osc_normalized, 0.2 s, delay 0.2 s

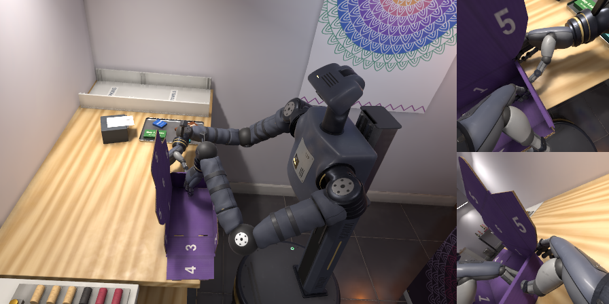R 551 -128 914, -31 90 -30, 95 30 -7, 65, tips 14 12 125, 20 92 125, 4 92 125, -13 93 122, -28 94 107. L 448 -92 899, -51 -19 -84, -86 14 49, 96, tips 16 12 123, 24 -104 125, 4 -106 126, -12 -106 122, -28 -104 102. Base. Camera 587 858 1834, -18 -76 -62, -98 15 9

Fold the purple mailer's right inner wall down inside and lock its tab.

[0.007, 0.051, 0.039, 0.010, 0.108, -0.026, -0.50, 0.002, -0.022, 0.001, 0.000, 0.000, 0.000, 0.000, 0.000, 0.000, 0.000, 0.000, 0.000, 0.000, 0.000, 0.000, 0.000, 0.000, 0.000, 0.000, 0.000, 0.000, -1.00, 0.000, 0.000, 0.000, 0.000, 0.000, 0.000, 0.001, -0.004, -0.006, 0.000, 0.000, 0.000, 0.000, 0.000, 0.000, 0.000, 0.000, 0.000]
